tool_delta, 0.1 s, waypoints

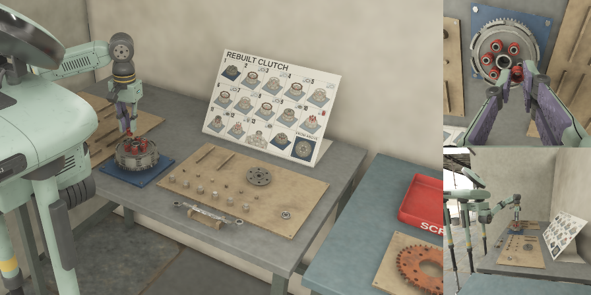R -260 723 1267, 1 100 0, -93 1 36, 16. Base. Camera 856, 1 53 85, 100 -3 0

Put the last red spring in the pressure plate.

R501503504500500500496 B500500500
